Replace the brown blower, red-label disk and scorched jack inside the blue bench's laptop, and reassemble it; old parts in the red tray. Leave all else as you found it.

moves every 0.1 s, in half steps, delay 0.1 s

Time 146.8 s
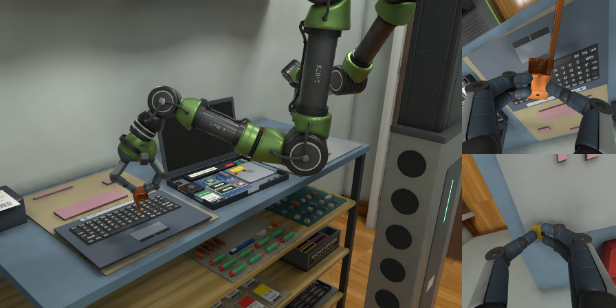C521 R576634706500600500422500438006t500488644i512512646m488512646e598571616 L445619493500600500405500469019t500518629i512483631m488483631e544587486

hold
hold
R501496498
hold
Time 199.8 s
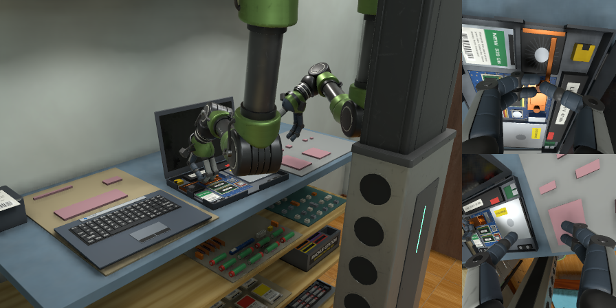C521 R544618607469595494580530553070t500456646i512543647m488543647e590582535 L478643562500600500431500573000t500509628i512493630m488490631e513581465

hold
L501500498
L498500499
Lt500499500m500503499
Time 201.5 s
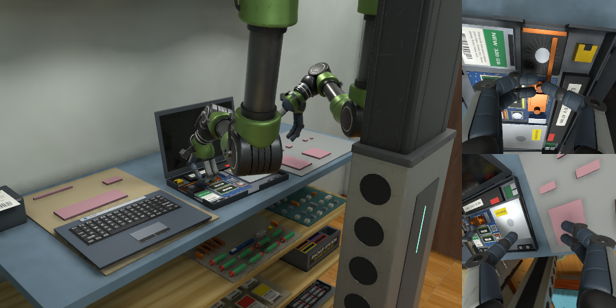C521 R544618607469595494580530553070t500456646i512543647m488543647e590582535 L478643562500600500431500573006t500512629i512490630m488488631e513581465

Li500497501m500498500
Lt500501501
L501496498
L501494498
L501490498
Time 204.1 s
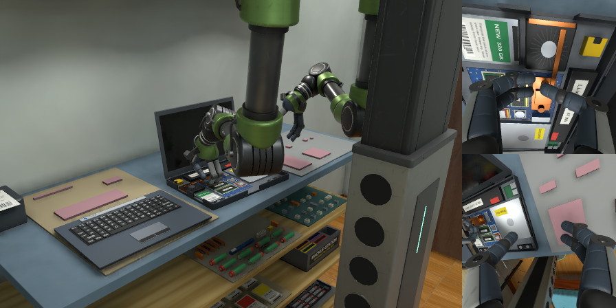C521 R545618607468595494580530553070t500456646i512543647m488543647e590582535 L481644562499600502431498573006t500510624i512487630m488486631e513581465

Lt500517513
R492498493 L502522490t500518513
R481496482499496497500 L504512491t500518513
R463494464497494497500 L503504493t500518512
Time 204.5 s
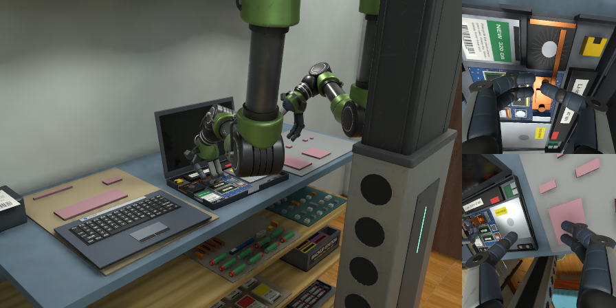C521 R545617607468595494580530553070t500456646i512543647m488543647e590582535 L481644562499600502431498573007t500511626i512487630m488486631e513581464

R446492447497492497500 L502496494t500518510
R433494429496492499500 L501490498
R425496417496492499500 L500486500
R421500411496492499500 L493478491497492497500t500519503i500492500m500493500
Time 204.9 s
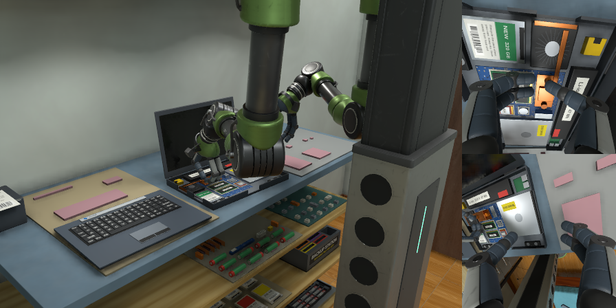C521 R537617599471595492578529555070t500456646i512543647m488543647e591582532 L482642561499600501431499573016t500519633i512487630m488486631e514581464

R420500409 L483466478498476493500t500512496i500484500m500485500
R421502407497494501500 L464456449499458491500t500511501i500477508m500478508
R422502407497494501500 L441452419501442487500t500510508i500478514m500478514
R421506407497494501500 L419454393499436487500t500507509i500485512
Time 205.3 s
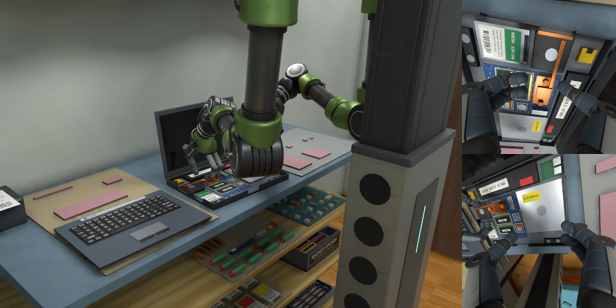C521 R525617587472595489577529558070t500456646i512543647m488543647e595581527 L480638559502600500426501568043t500536635i512476631m488476631e513581463

R420506409498494499500 L405460379499436487500m500493506
R418508408496494499500 L399466375499440487500t500500502m500498502
R419508410496494499500 L396472371500444489500
R420510409496494500500 L396478369500446489500
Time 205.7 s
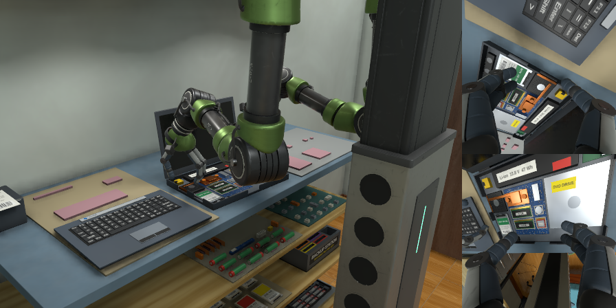C521 R512618571473596487575529560070t500456646i512543647m488543647e598581527 L467631542509600502408508538070t500545644i512457645m488457645e515582456

R422510409497494501500 L396482369498448489500
R420510409497494501500 L397484367498448489500
R419510410497494501500 L397488367497450490500
R419512410497494501500 L397490367497450490500
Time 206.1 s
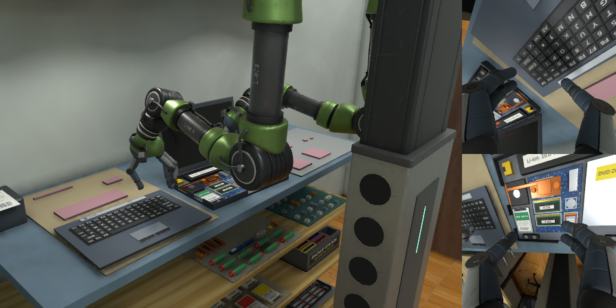C521 R496620554475596485573529562070t500456646i512543647m488543647e597582531 L447627519516598507401516503070t500544644i512457645m488457645e515582454

R421514411498494499500 L397494367497448490500
R421514411496494499500 L395494367498444489500
R421516411496494499500 L395498367498440489500
R424516414496492500500 L401500373499438487500
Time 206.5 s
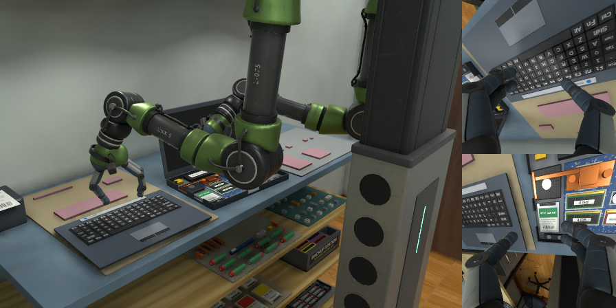C521 R482622540476596483571529565070t500456646i512543647m488543647e590582535 L430625497520597512406523474070t500544644i512457645m488457645e511582456

R431518419496492500500 L413506382499436487500
R443516432496492500500 L432508405498440489500
R456516448496494499500 L453508434497450490500
R473512466498494499500 L476504463498468495500
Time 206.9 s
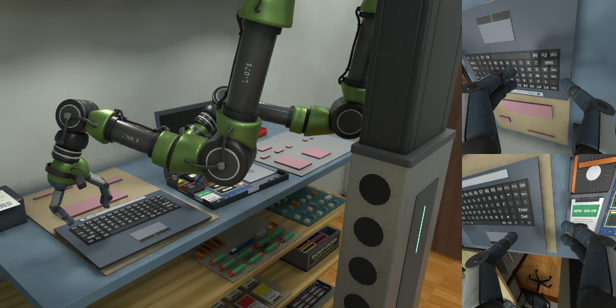C521 R470625526478595479568530567070t500456646i512543647m488543647e580581536 L414626478522595520424530442070t500544644i512457645m488457645e499580457

R488506482 L491500484499484497500
L500498496498494499500
L503498499
hold
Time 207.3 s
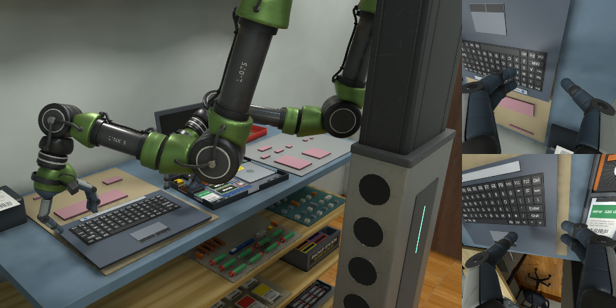C521 R466627521479595478566530568070t500456646i512543647m488543647e575581536 L411627473522595523434531432070t500544644i512457645m488457645e495579457

hold
hold
hold
R503500503 L505498504
R505500504
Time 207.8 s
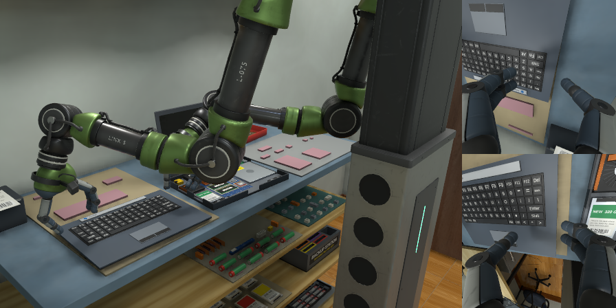C521 R466627521479595478566530569070t500456646i512543647m488543647e575581536 L411627473522595522434531432070t500544644i512457645m488457645e494579457

hold
hold
hold
R501524498 L504526501
R500548496499502502500 L505552504502502501500
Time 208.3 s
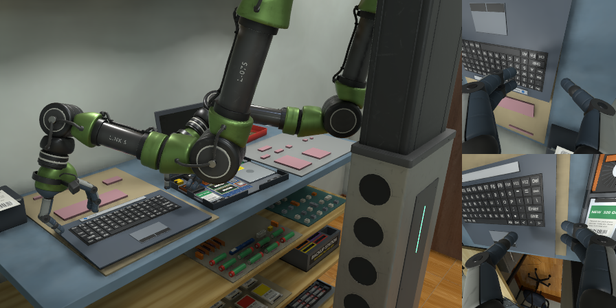C521 R466627522479595478566530569070t500456646i512543647m488543647e576581536 L411627473522595522434531432070t500544644i512457645m488457645e495579457

R497566492 L508570507
R494564489 L511566511
R492544488 L514544514
R491522486 L518522515
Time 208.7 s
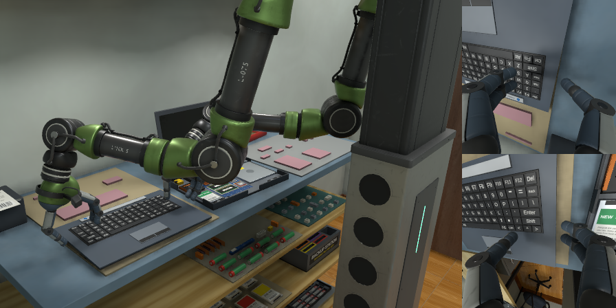C521 R465636521478595478567531568070t500456646i512543647m488543647e575581536 L411637474522595522433532432070t500544644i512457645m488457645e496580457

R488504487 L516504515
R489498485500500500500 L516498513
Ri500499500 L512498509t500499500
Ri500497500m500497500 Lt500497500
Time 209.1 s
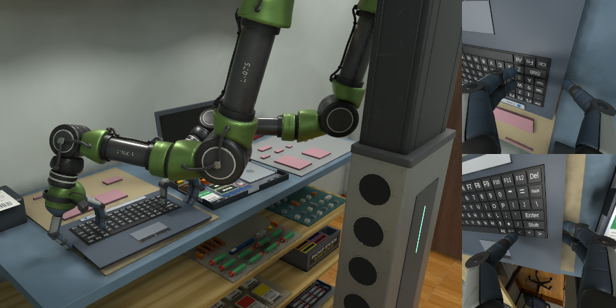C521 R463639519478595478567531568073t500456646i512546647m488546647e573580536 L414639477522595522433531432073t500547644i512457645m488457645e498580457

Ri500494500m500495500 Lt500495500
Ri500493500m500493500 Lt500493500
R499498497i500492500m500492500 L506496502t500492500
R499494497i500491500m500491500 L506494502t500491500
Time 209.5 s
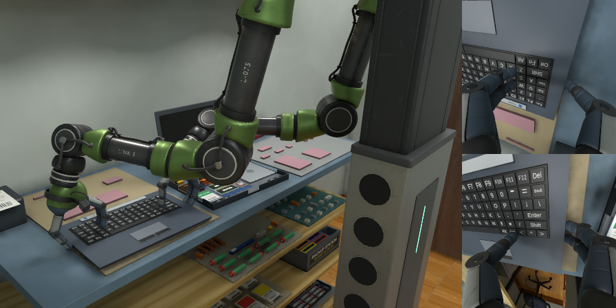C521 R463639518479595479567530568074t500456646i512548647m488548647e572580536 L414639477521595522433531432075t500549644i512457645m488457645e498580457

R499488497i500490500m500491500 L506488502t500490500
R499482497m500490500 L507484503
R501474498i500489500m500489500 L507476503t500489500
R501466498i500488499 L507470503t500488500
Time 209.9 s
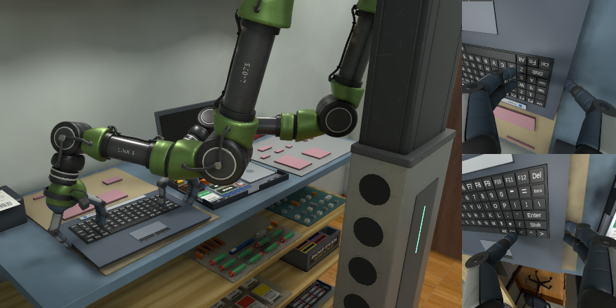C521 R463637518479595478567530568074t500456646i512547647m488547647e572580536 L414638477521595522433531432075t500549644i512457645m488457645e498580457

R501452498i500488499m500488499 L507456503t500487500
R499444497i500488499m500488499 L507448503t500486499
R497452497i500488499m500488499 L507456503t500485499
R497466497i500488499m500488499 L507470503t500485499
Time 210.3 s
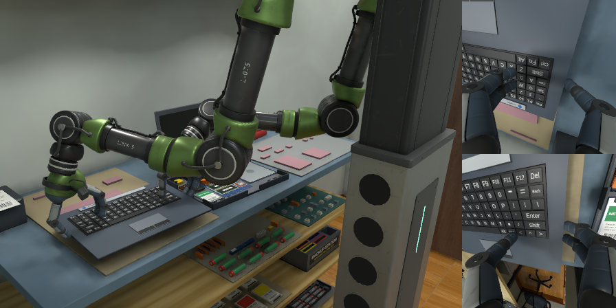C521 R463632518479595478567530568072t500456646i512545646m488545646e573580536 L414632477521595522433531432074t500548644i512457645m488457645e498580457

Ri500487499 Lt500484499
Rm500487500
Ri500487500 Lt500483499
hold
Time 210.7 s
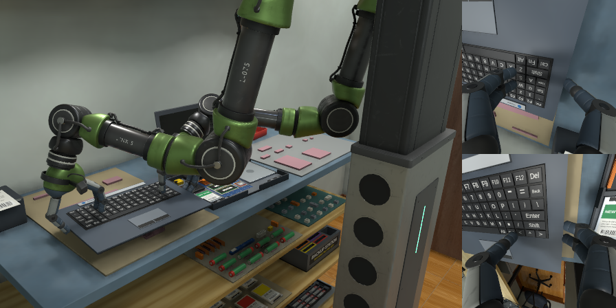C521 R463628518479595479567530568072t500456646i512545646m488545646e573580536 L414628477521595522433531432073t500547644i512457645m488457645e498580457

Ri500486500m500487499 Lt500483499
Rm500486499 Lt500482499
hold
Ri500485499 Lt500482499
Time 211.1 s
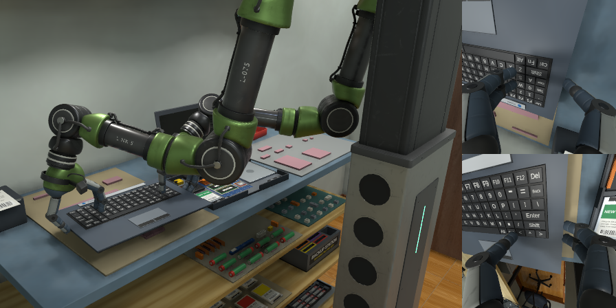C521 R463628519479595479567530568072t500456646i512545647m488545647e573580536 L414628477521595522433530432072t500546644i512457645m488457645e498580457

Rm500485499 Lt500482499
hold
Ri500484499 L510500506501500498500t500482498
R511492511m500484499 L524500522t500482498
R529492535 L544500547
